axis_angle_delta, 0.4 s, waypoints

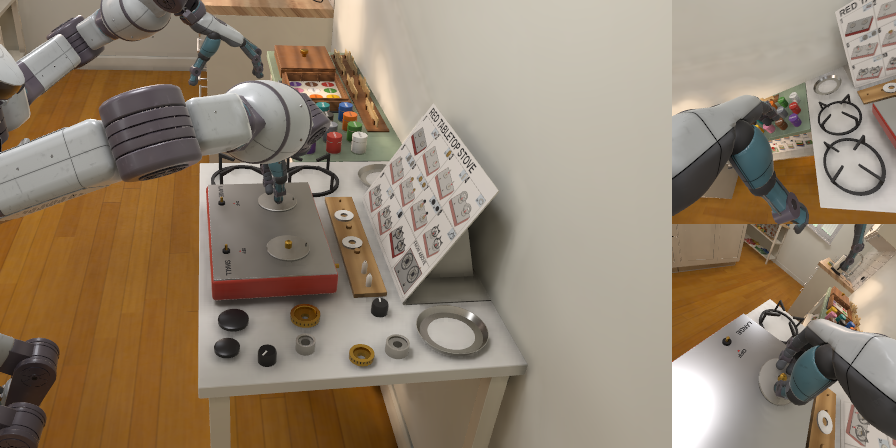R 737 104 94, 0 -1 -100, -12 99 -1, 20, tips 21 38 153, 33 78 155, 9 79 154. L 641 415 245, 1 0 -100, -94 -34 -1, 119, tips 22 29 142, 30 -145 144, 6 -145 145. Base. Camera 576 -1195 843, 19 82 -53, 98 -18 8

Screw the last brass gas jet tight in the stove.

right position: 0.4 0.1 -0.3; rotation: 0.00 0.01 1.00 54.0; gripper: 2.0; thumb: 0.0 -0.1 0.0; index: 0.0 0.0 0.0; middle: 0.0 -0.1 0.0
left position: 0.2 0.0 -0.1; rotation: -0.17 0.98 -0.07 0.1; thumb: 0.0 0.1 0.0; index: 0.0 0.0 -0.1; middle: 0.0 0.0 0.0
base: 0.0 0.0 0.0
